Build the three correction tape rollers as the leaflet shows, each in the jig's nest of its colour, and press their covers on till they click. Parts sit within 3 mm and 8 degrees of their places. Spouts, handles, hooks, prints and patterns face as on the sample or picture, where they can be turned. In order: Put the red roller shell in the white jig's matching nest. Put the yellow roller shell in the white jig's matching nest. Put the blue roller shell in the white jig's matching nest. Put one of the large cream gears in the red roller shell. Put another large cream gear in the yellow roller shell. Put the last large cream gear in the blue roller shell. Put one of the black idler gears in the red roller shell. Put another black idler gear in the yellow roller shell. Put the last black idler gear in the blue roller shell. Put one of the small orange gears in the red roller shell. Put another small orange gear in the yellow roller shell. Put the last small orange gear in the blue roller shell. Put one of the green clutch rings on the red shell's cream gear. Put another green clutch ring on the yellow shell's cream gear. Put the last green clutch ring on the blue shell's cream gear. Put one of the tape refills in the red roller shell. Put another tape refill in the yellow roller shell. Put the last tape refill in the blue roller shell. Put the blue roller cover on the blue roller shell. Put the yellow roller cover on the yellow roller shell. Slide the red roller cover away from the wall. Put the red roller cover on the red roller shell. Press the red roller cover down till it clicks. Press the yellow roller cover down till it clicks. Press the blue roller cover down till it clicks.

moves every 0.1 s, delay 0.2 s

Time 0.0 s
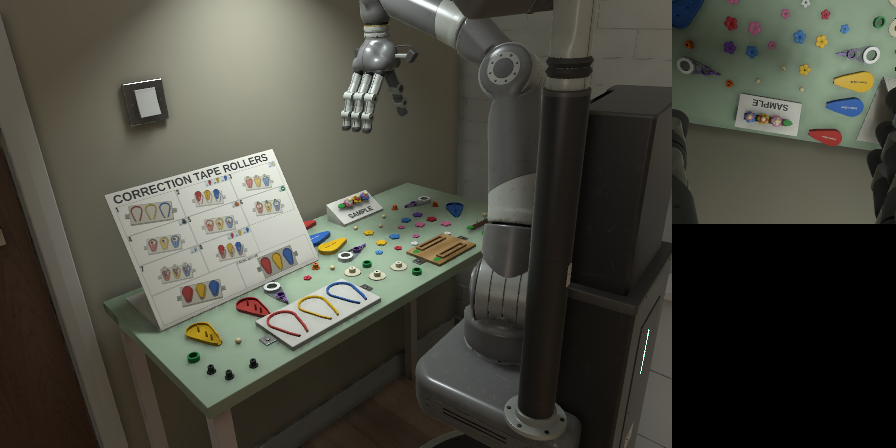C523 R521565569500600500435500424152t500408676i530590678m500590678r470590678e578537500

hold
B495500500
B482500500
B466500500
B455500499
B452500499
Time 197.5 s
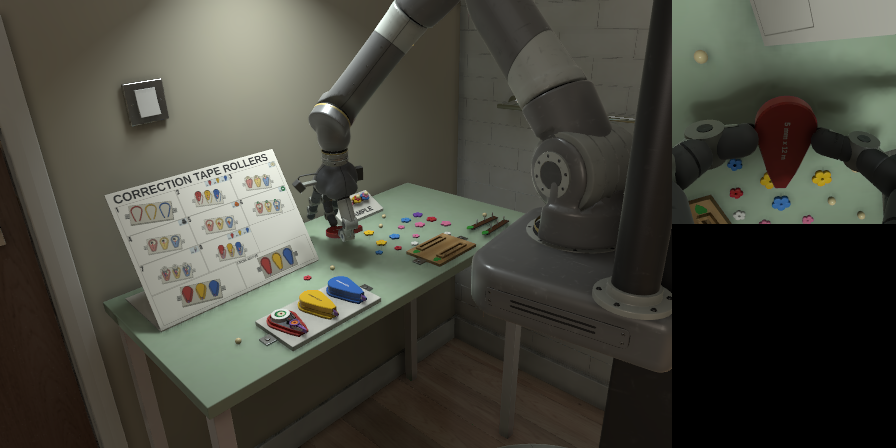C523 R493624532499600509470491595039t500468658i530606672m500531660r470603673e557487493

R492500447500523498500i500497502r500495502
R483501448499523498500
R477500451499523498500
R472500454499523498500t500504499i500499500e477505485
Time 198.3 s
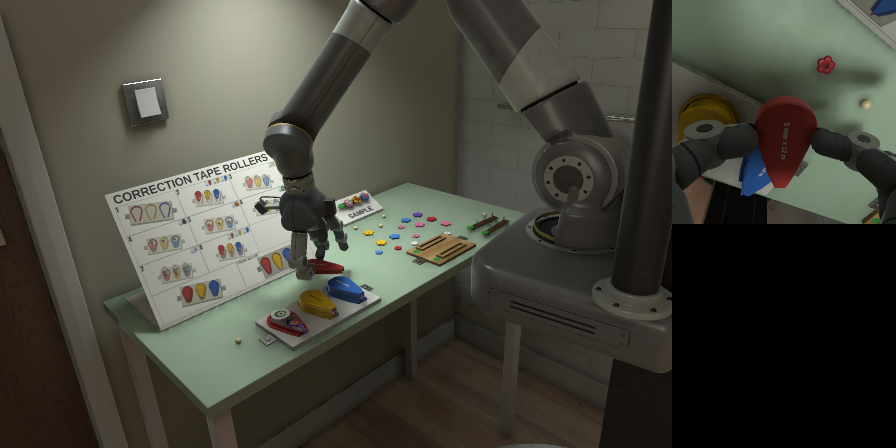C523 R477624489509599505540492591039t500468658i530601674m500531660r470595676e539485473

R478500454499522499500i500497501e482507483
R485502459499519499500e486505486
R491503467499515500500i500498501
R495506478499509500500i500497501
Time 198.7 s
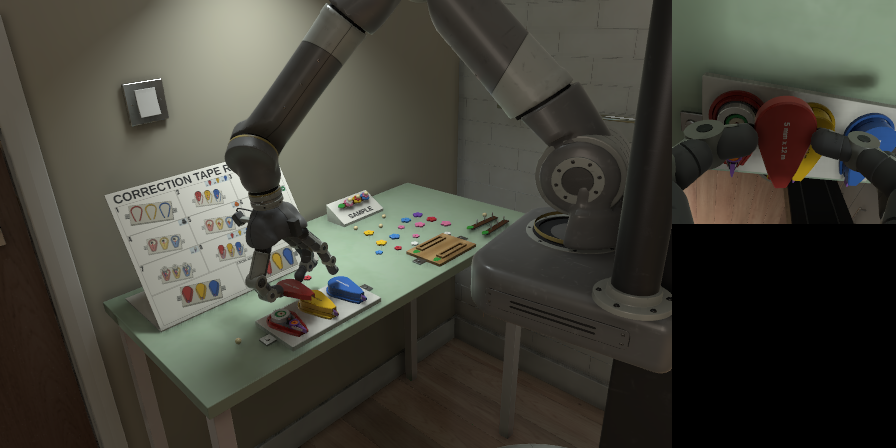C523 R467625469512599501567491573039t500468658i530598675m500531660r470595676e530488466

R497508488499504500500
R499506495
hold
hold
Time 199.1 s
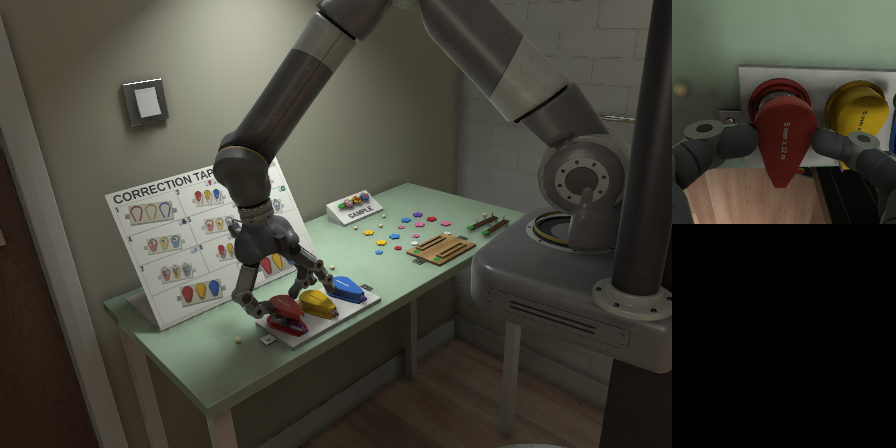C523 R465627463513599499574491567039t500468658i530595676m500531660r470595676e527490464

hold
Ri500505498r500505498
hold
Ri500505498r500505498
Ri500505498r500505498
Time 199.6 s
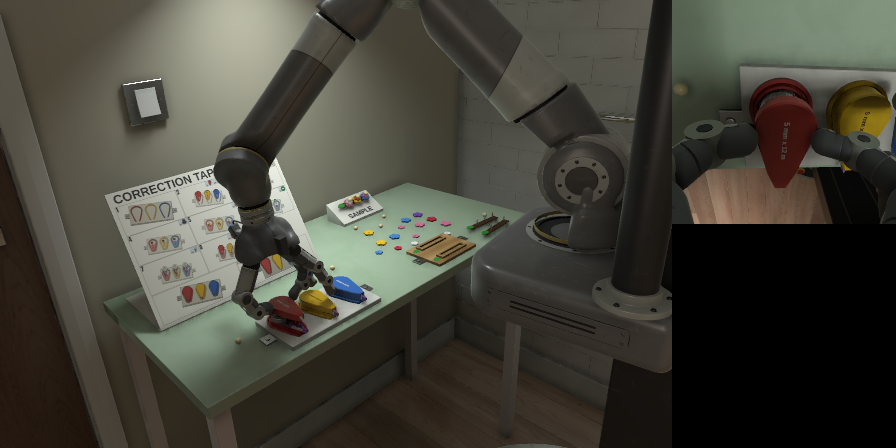C523 R465627463512599499574492567039t500468658i530597675m500531660r470597675e527490464

Ri500505498r500505497
Ri500505497r500505497
Ri500505497r500505497
hold
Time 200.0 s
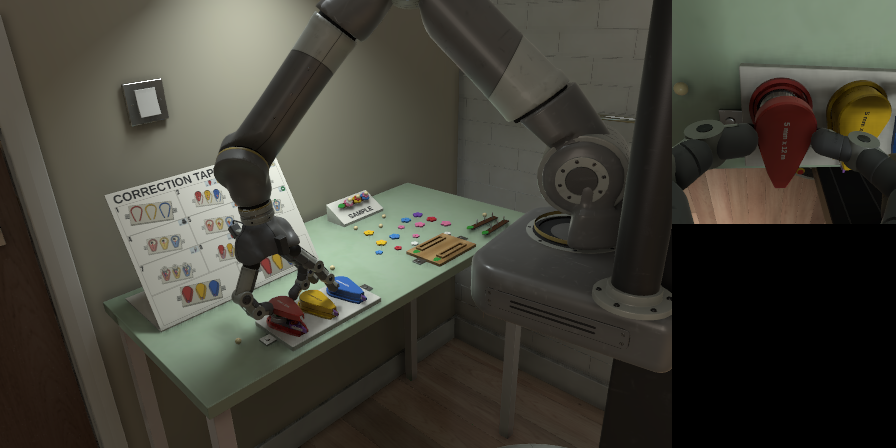C523 R465627463512599499574492567039t500468658i530604672m500531660r470604672e527490464

hold
R499503499502499501500
R499506498503498501500
R500507498503499501500
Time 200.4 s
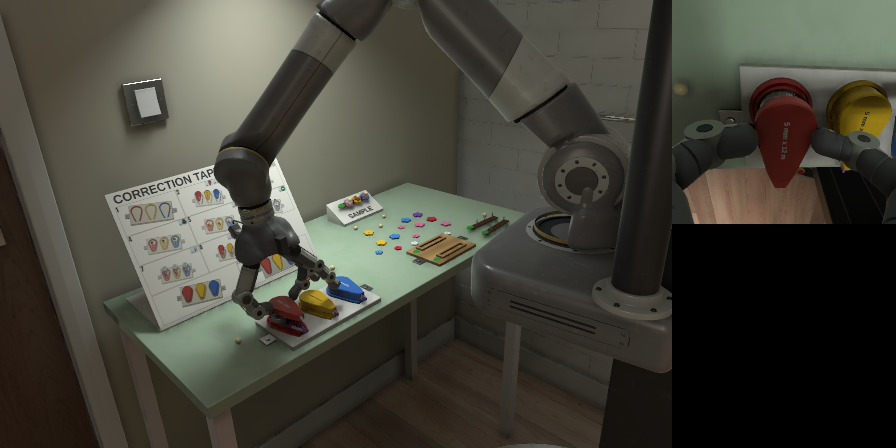C523 R465628463512599500573491568039t500468658i530607670m500531660r470607670e527490464

R500507500
R500506501
R500505500
R502504500
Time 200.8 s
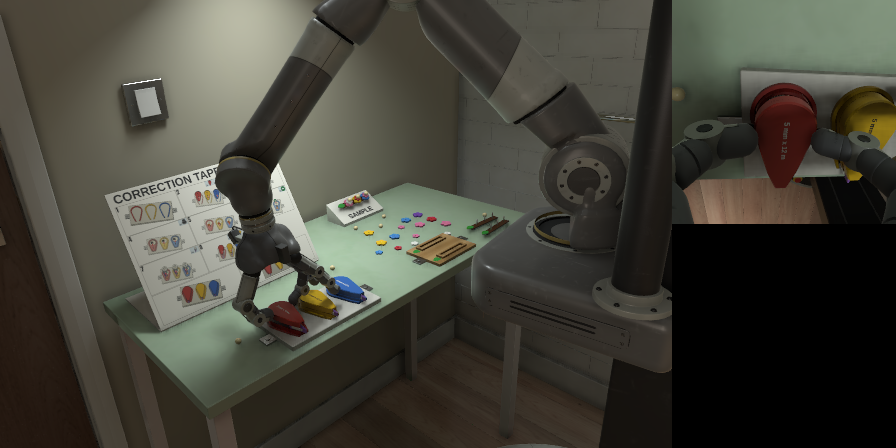C523 R465631462511599503573490568039t500468658i530607670m500531660r470607670e525491462

R503503500
hold
R499500501
R498500500
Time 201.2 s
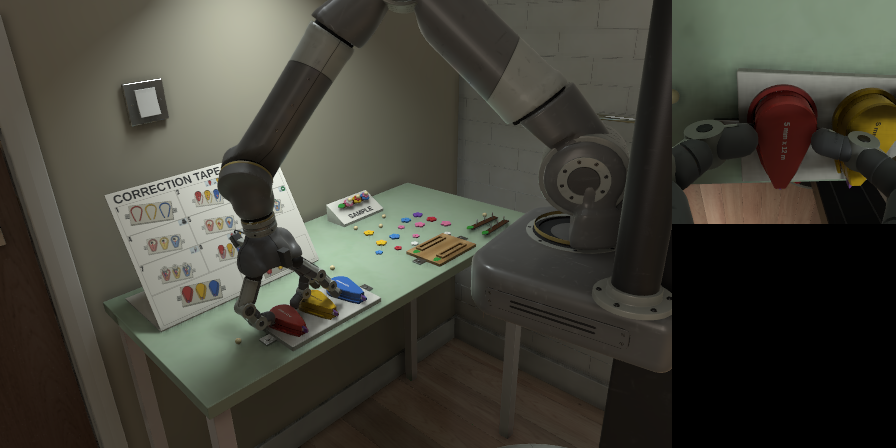C523 R465632462511599503573490568039t500468658i530607670m500531660r470607670e525491462

R497500498
hold
R500501499
hold
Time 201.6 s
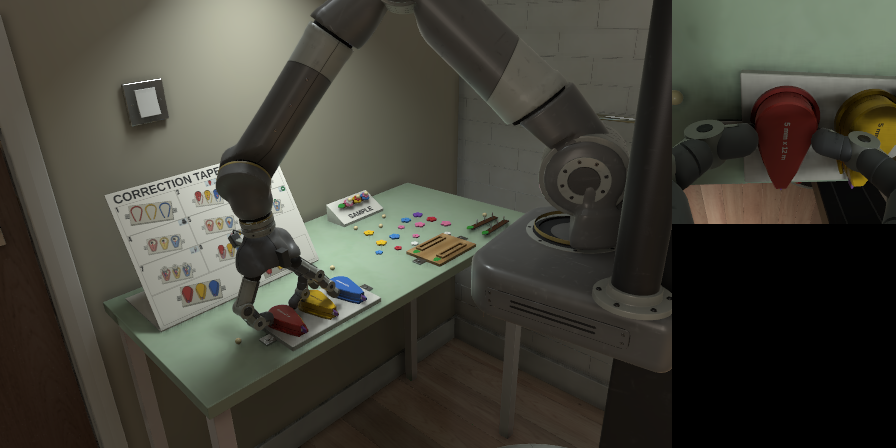C523 R465632462511599503573490568040t500469658i530607670m500532660r470607670e525491462

R500501501
R500502502
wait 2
R500501501t500503499i500503498m500494498r500503498
R500500501t500501500i500501499m500498500r500501499
Rt500499500i500499500m500501500r500499500
R500499501t500498500m500502500
R500496500t500496500i500499501m500504501r500499501
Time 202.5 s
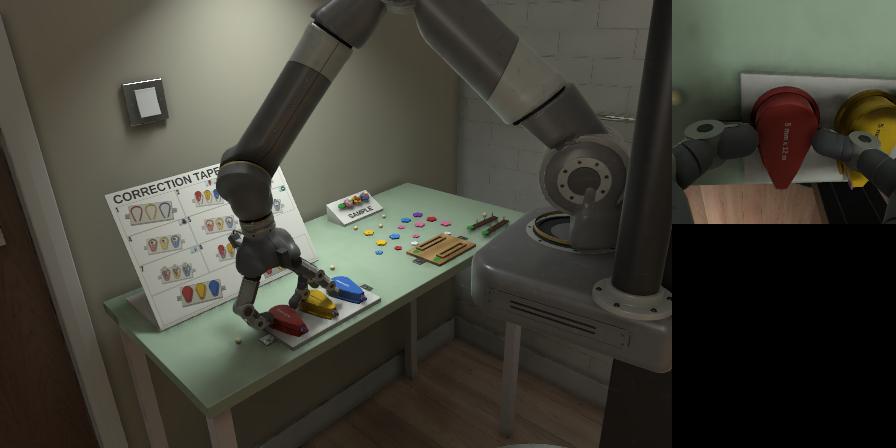C523 R465632462511599503573490568040t500468658i530608669m500532660r470608669e525491462

R500493500t500496500m500504502
R501490500t500496501i500507495m500502501r500507495
R501489500i500512492r500512492
R500493500i500513490r500514490
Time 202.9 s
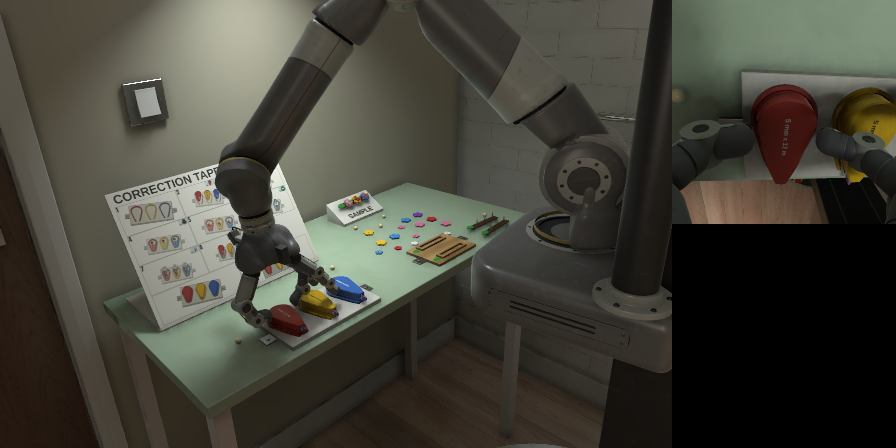C523 R465629462511599503573490568048t500465658i530608669m500536662r470608669e526490462

Ri500510492r500510492
Ri500506495r500505495
Ri500504496r500503497
Rt500504499i500503498m500496499
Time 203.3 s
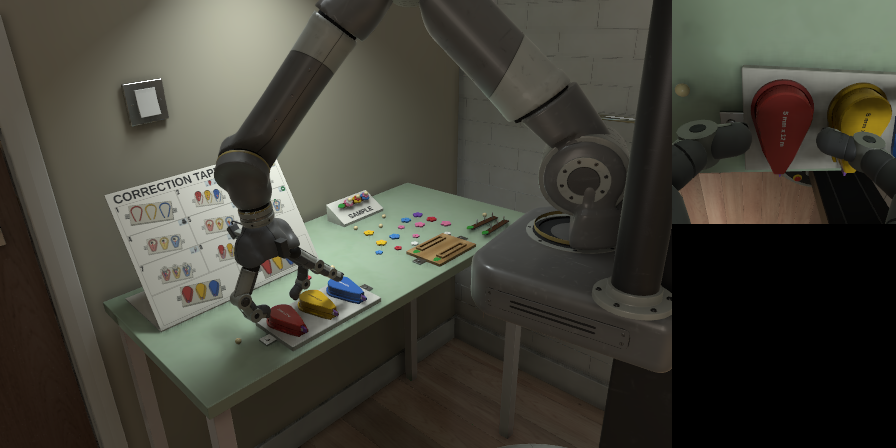C523 R465628462511599503573490568049t500463659i530622659m500535662r470620661e527489461

Rt500511499m500488499
Rt500511499
Rt500510499m500488499
Rt500501499m500499499
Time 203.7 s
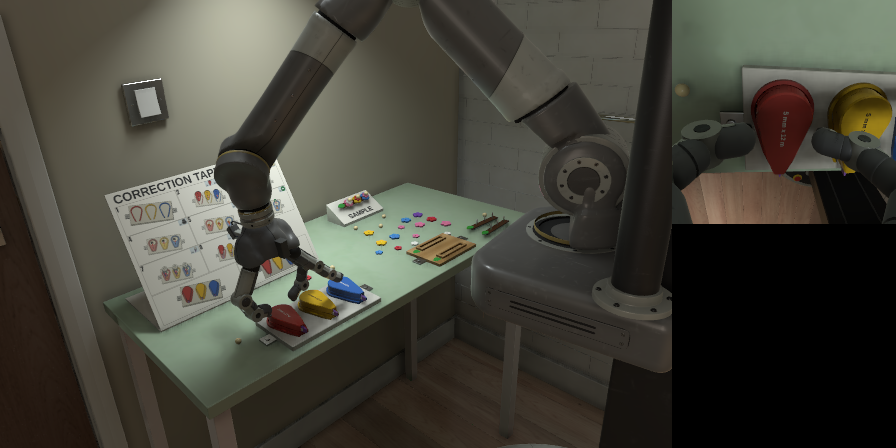C523 R465628462511599503573490568033t500470658i530625657m500527661r470621661e527489461

Rt500504498i500498502m500493497r500502498
Rt500499500i500500499m500496500r500504496
Rt500503500
Rt500503500i500501499m500497501
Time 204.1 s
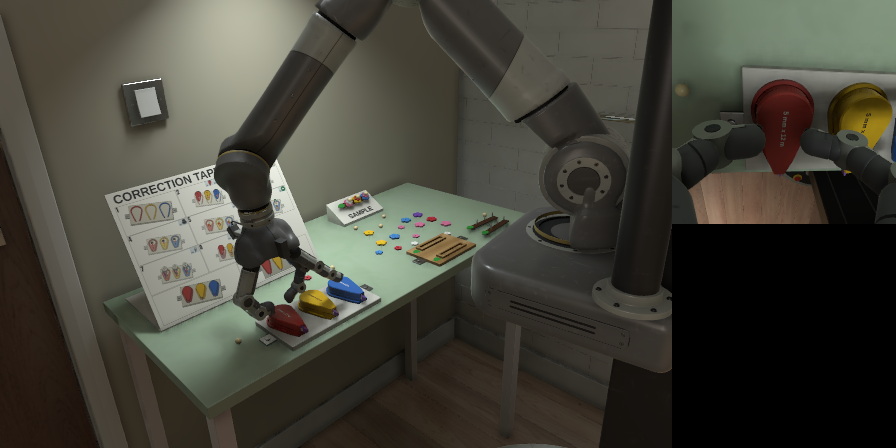C523 R465628462511599503573490568022t500475657i530624658m500520659r470620661e527489462

Rt500505500
hold
Rt500501499i500503497m500498499
Rt500506497i500499500m500489495r500502498
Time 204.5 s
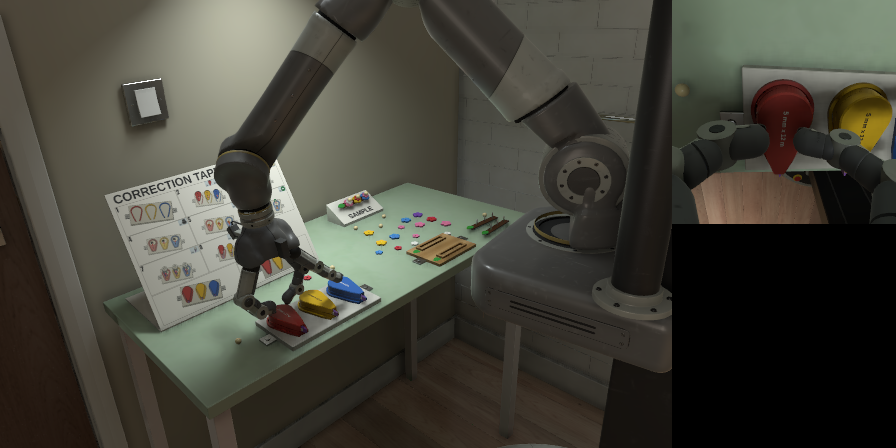C523 R465628462511599503573490568016t500478658i530623659m500517660r470620661e527489461

Rt500502500i500502498m500500501r500505496
Rt500503499i500502498m500496498r500504497
Rt500500502i500505496m500506503r500505496
Rt500500501i500505496r500504496
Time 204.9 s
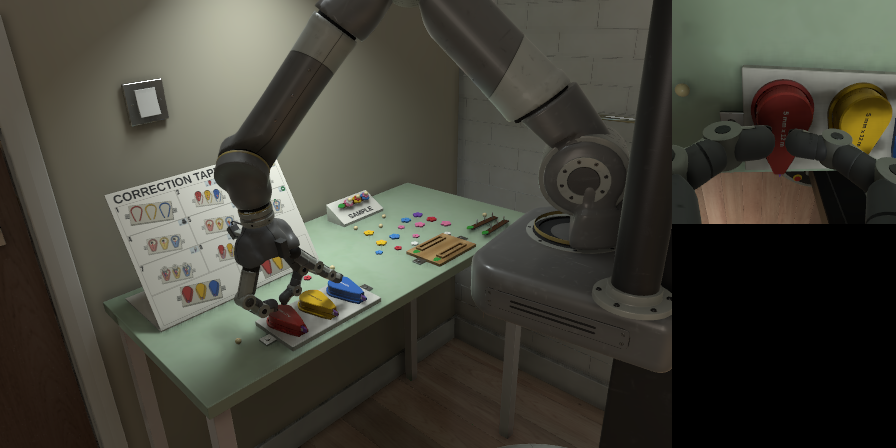C523 R465628462511599503573490568009t500481657i530620661m500513659r470621660e527489461

Rr500502498
Rr500502498
Rr500504497
R501499500
R504494498500500502500r500502498
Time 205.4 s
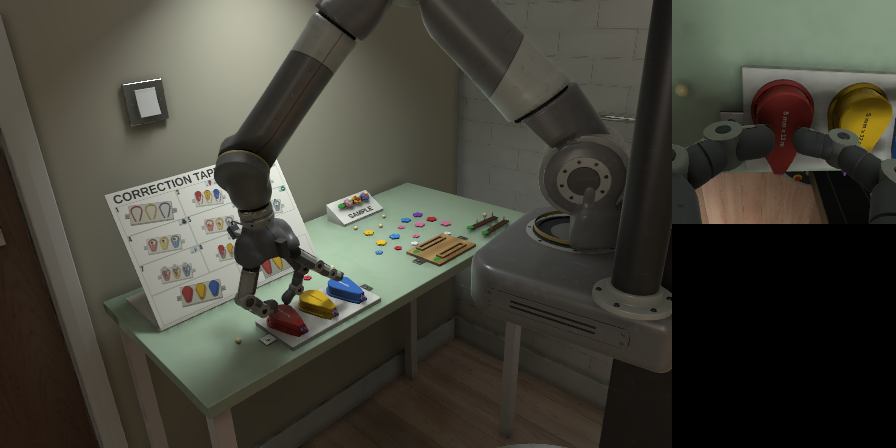C523 R465628462511599503573490568013t500481658i530623658m500517660r470622659e527489461

R506491497500501505500
R506500497500502506500
R503511498500501505500
R501513500
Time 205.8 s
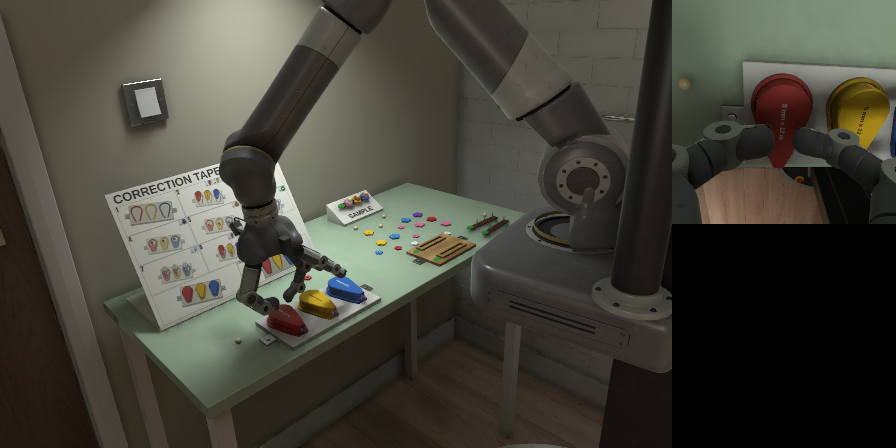C523 R466625461506600503574494567013t500481658i530623658m500517660r470625657e531486460

R500509500500500501500
R500508500
R500510500
R501510500
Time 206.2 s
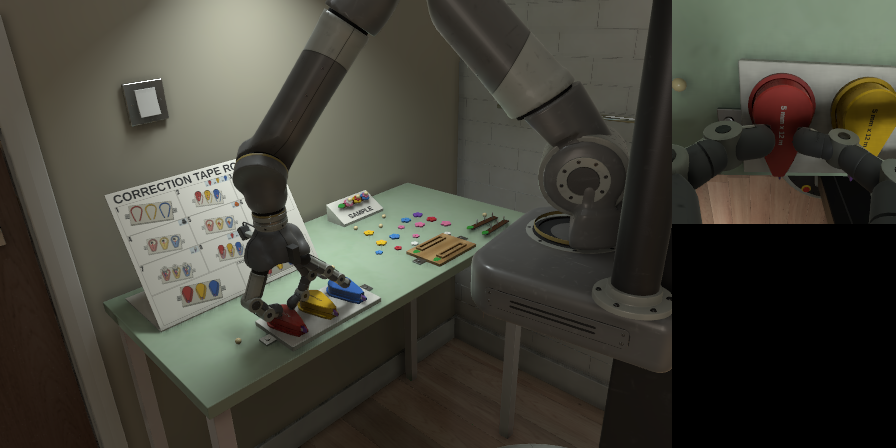C523 R467630461503600503574496567013t500481658i530623658m500517660r470625657e529487461

R501512501
R501513501i500501499m500498500r500499501
R501514501t500501501i500499501m500494499r500495504
R502514502t500504500i500495504m500489497r500493506
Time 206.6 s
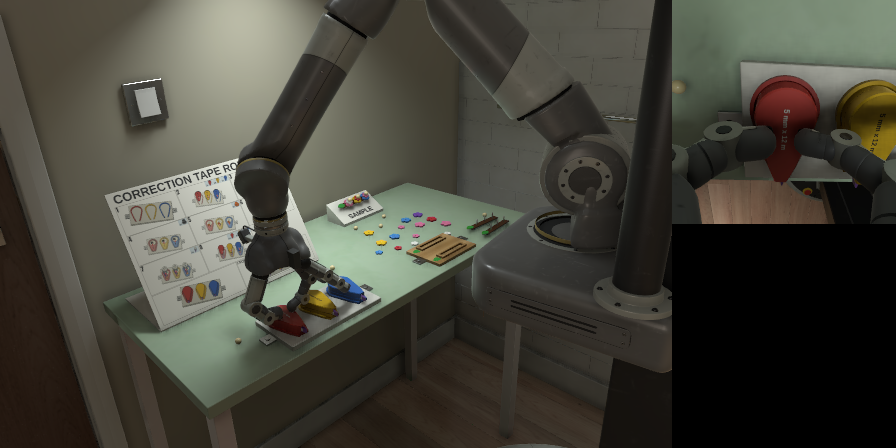C523 R466632461502600503574497567013t500482655i530623658m500518658r470625657e529487461

R502513502t500507498i500493506m500485494r500493506e495507506
R503507502t500508499i500491507m500487495r500492506e498504505
R504500503t500505501i500492506m500494498r500492506
R502492502t500500504i500493505m500500502r500492506
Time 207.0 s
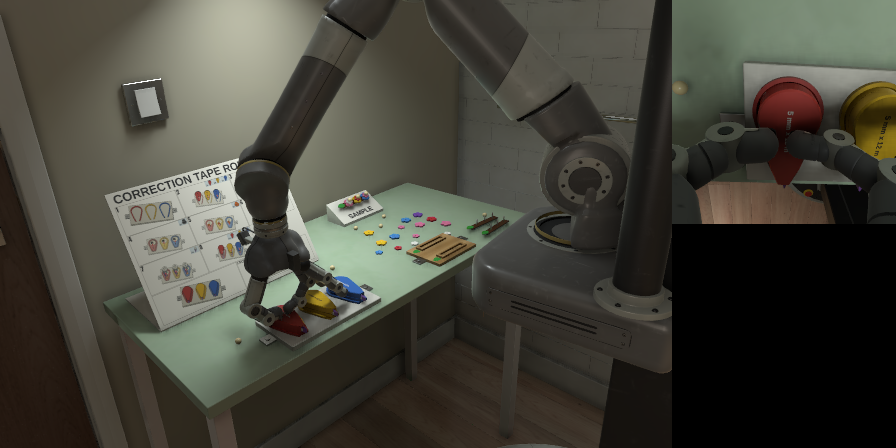C523 R466633461502600503574497567000t500487651i530618663m500507654r470618663e529488462

R501486501t500498504i500493505m500502502r500492505
R500484500t500493505i500510492m500510505r500513490
R500487500i500515488r500513490
Rt500495502m500507503r500514489
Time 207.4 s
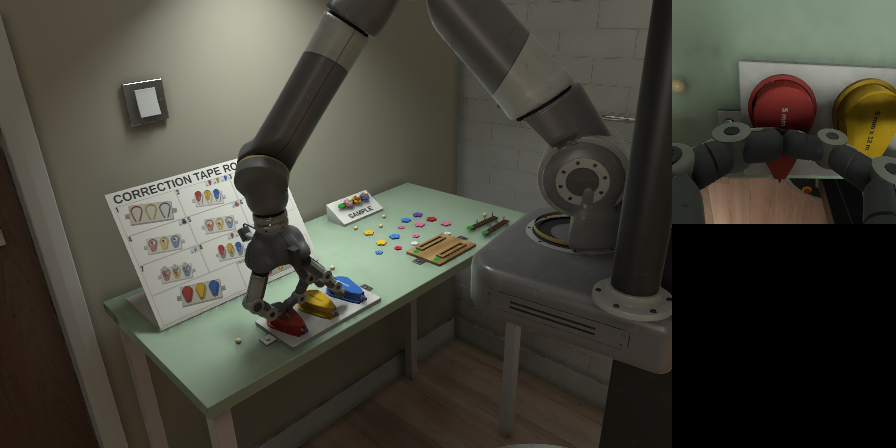C523 R467629461502600503574496567000t500487655i530609669m500509657r470609669e532486461

hold
Ri500502498
R501497500
R502488502
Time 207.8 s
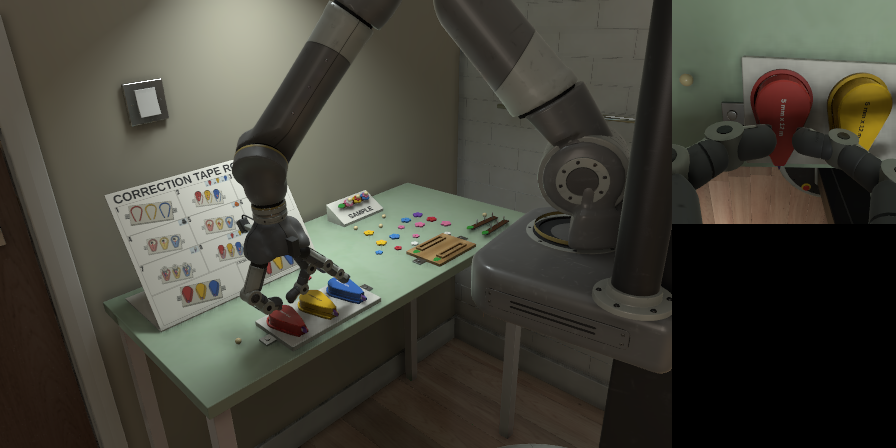C523 R467626461503600503574496567012t500482658i530624657m500517660r470624658e533485461

R507482507
R520486519
R530495527
R528508526
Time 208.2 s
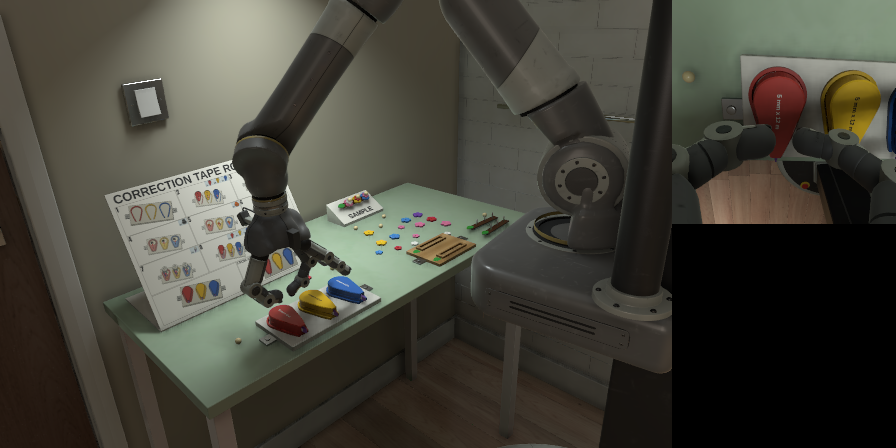C523 R469621463502600503574496567012t500481658i530624657m500517660r470624657e539481461

R521518519
R511521510
R504518504
R501513500
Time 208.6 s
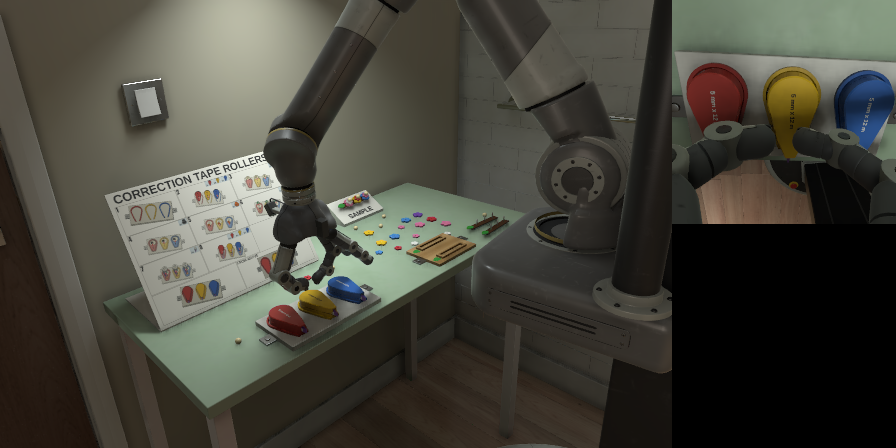C523 R480625473503600502574497567012t500481658i530625657m500517660r470624657e541481464

R500509499
R500508500
R500509500
R500510500t500499501
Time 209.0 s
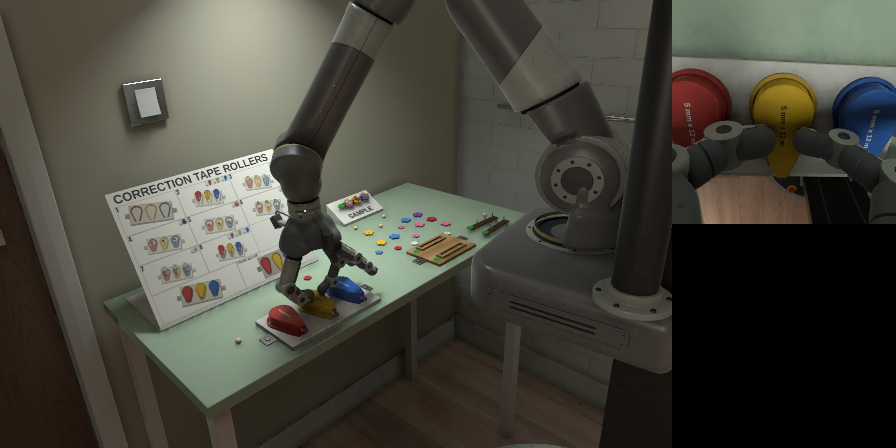C523 R481631473503600503574496567012t500481657i530625657m500517660r470624657e538483465

R500513500
R501514501m500499501
R501514501t500501501i500497503m500495499r500497503
R501514501t500504500i500493506m500490497r500493506
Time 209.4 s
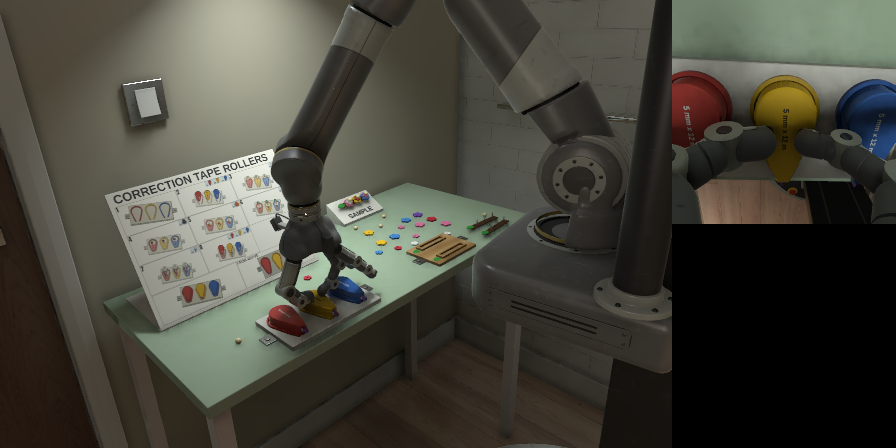C523 R480632473502600503574497567013t500482655i530625657m500518658r470624657e537483465

R501512501t500508498i500493506m500484494r500493506
R502505502t500508499i500492506m500485494r500492506
R502498502t500505501i500492506m500492497r500492506
R502491501t500501503i500492506m500498501r500492506e507496502
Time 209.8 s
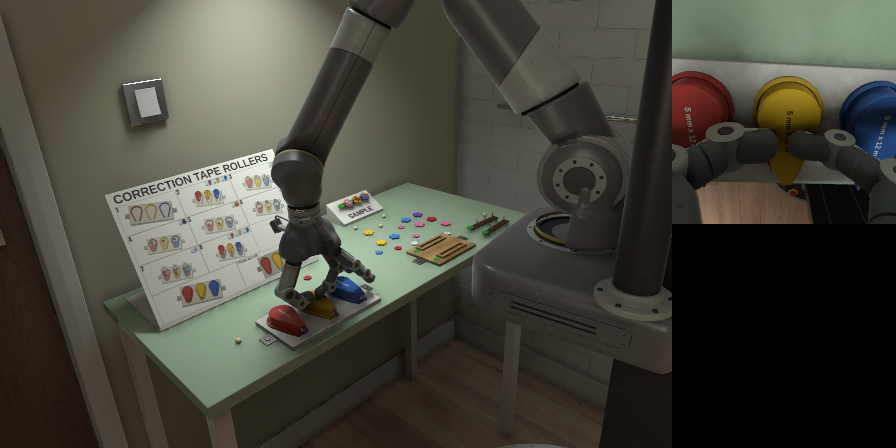C523 R480633473502600503574497567000t500487651i530618662m500507653r470618662e537484465

R500486500t500493506i500510492m500510506r500510492
R500485500i500512490r500512490
R500488500i500510492r500510492
R500494500i500504496m500504501r500504496
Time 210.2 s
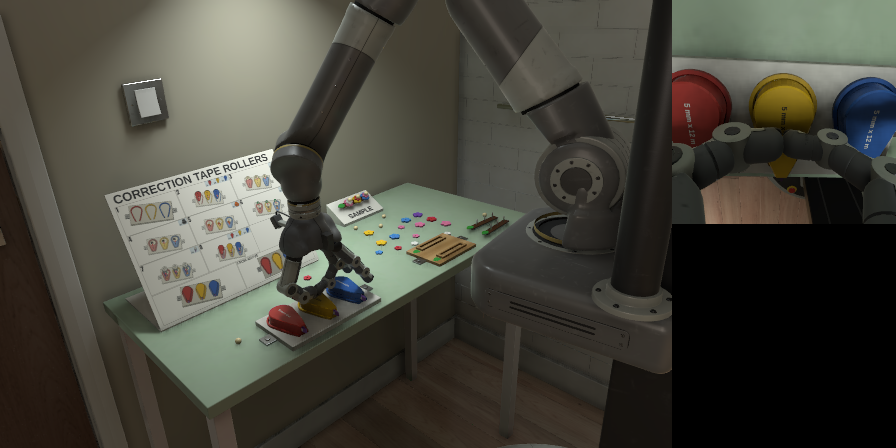C523 R481629474503600503574496567000t500487654i530614666m500509657r470614666e539482465

R500498500r500502498
Rt500499500
Ri500504496r500504496
R501497501i500505496
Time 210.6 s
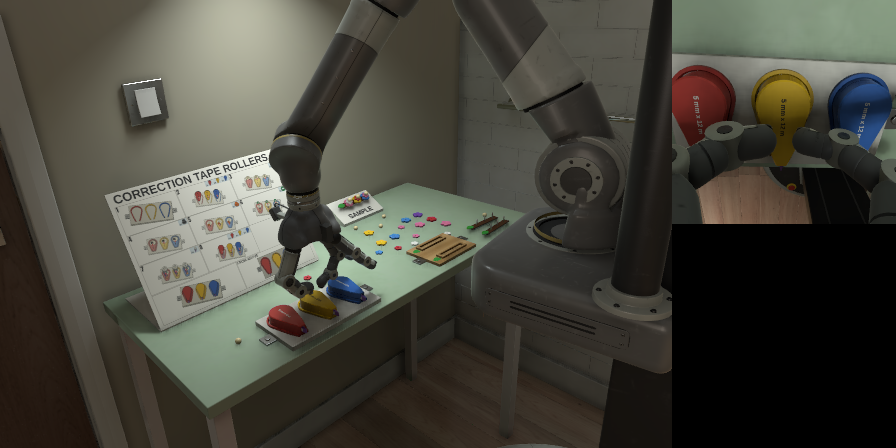C523 R480626473503600503574496567012t500482658i530621660m500517660r470622660e541481464

R502489502
R508483507
R521486519i500501499
R530495528r500504496
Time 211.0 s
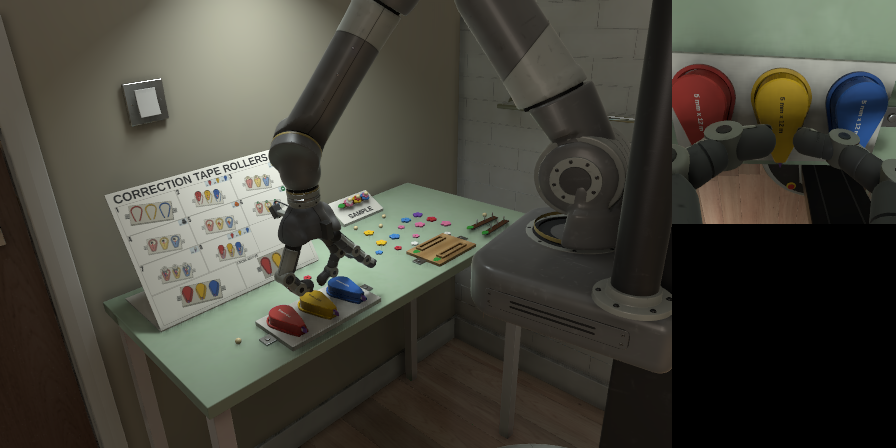C523 R481623474503600503574496567012t500481658i530624657m500517660r470622659e545478463

R528508526
R520518519
R510521510
R504519503
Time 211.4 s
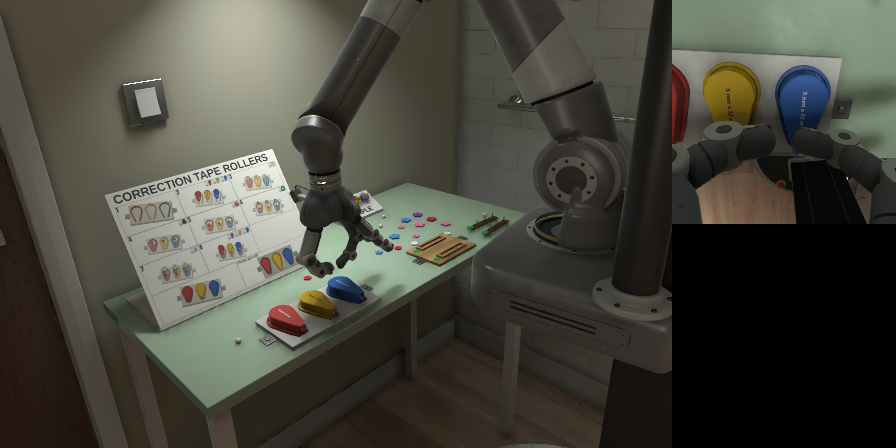C523 R493623484502600502574497567012t500481658i530625657m500517660r470622659e550477467

R501513500
R500509500500500500500
R500508500
R500509500
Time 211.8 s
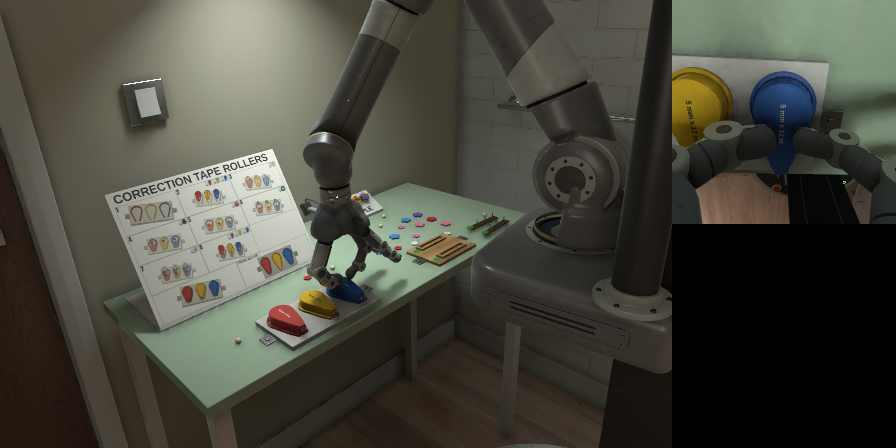C523 R495630486503600502574496567013t500481658i530625657m500517660r470622659e547479469

R501510500t500499501
R501512500r500503497
R501513500t500500501i500499501m500497500r500502498
R501514501t500503501i500495504m500493499r500499501
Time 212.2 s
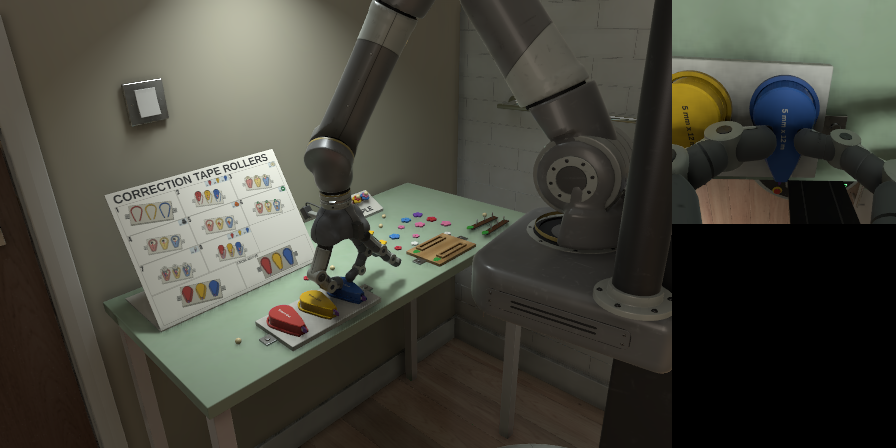C523 R494632486502600502574497567013t500482655i530625657m500518658r470622659e545480470

Rt500506500i500493506m500487496r500496503
R501511501t500509498i500493506m500482493r500494505
R502505502i500492506r500492506
R502497501t500502503i500492506m500495500r500492506
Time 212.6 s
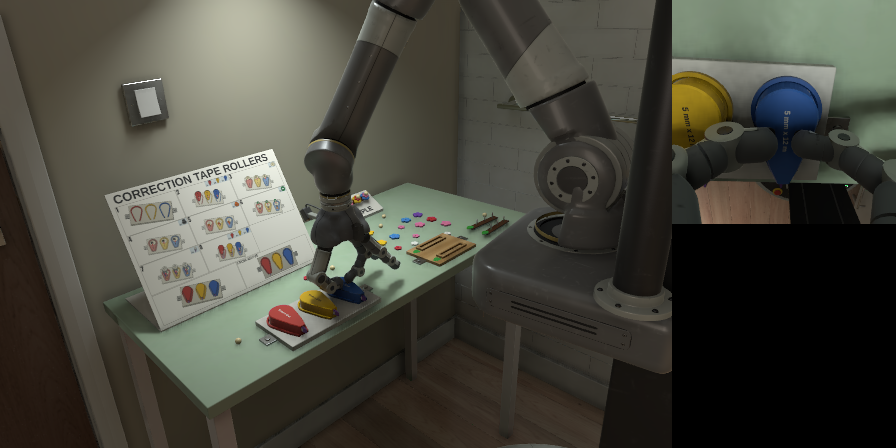C523 R494633486502600502574497567001t500486652i530620661m500510654r470618662e544481470

R502490500t500499504i500492506m500499502r500493505
R501486500t500494505i500498501m500508505r500498501
R500485500t500493504i500511491m500509504r500510492e510494499
R499488500i500514488m500508503
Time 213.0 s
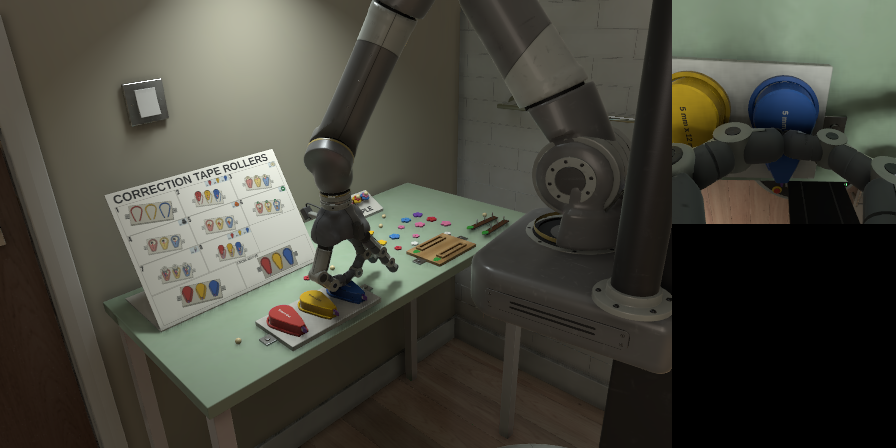C523 R495630486502600502574497567000t500488654i530611668m500508657r470610669e547479468

R500494500i500512490r500512490
Rt500498501r500508494
hold
hold
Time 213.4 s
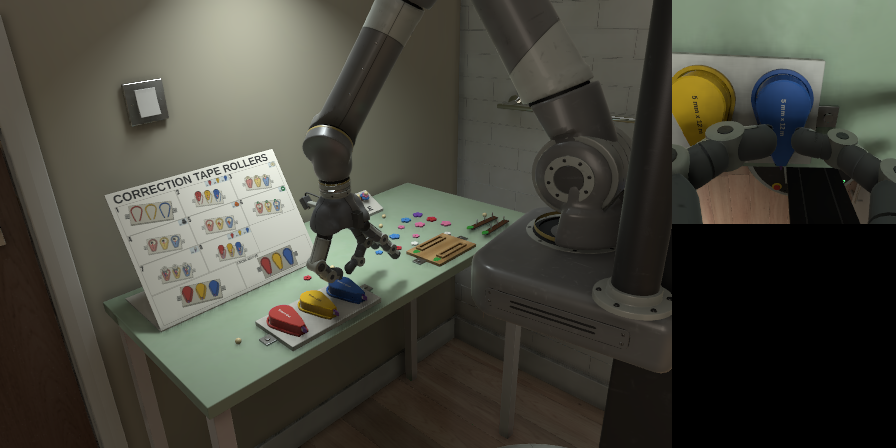C523 R495626486503600502574497567011t500482657i530623658m500516660r470621660e549477468

R500495500t500494500m500505500
R500488500t500486500m500514500
R501480499t500481503m500521506
R502474498t500480512m500521516
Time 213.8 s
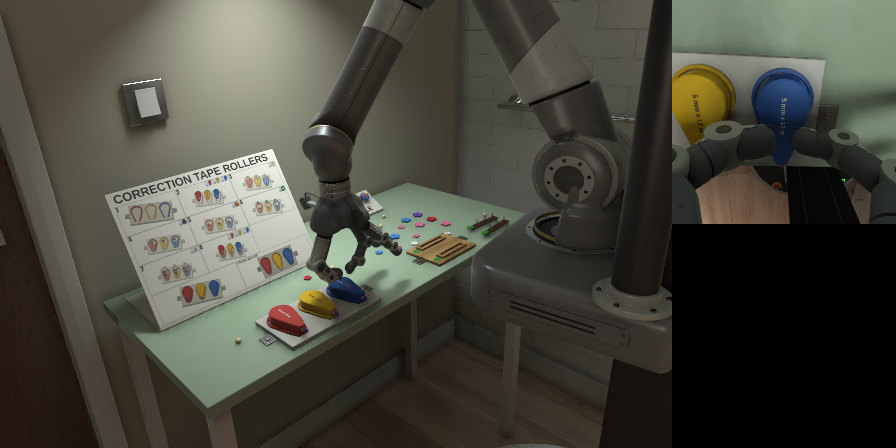C523 R495625486503600502574496567016t500479658i530624657m500519660r470624657e551476467

R504470496t500473517m500526516
R505469495t500473514m500527511
R505473494t500471508m500529504
R505478495t500469503m500529501
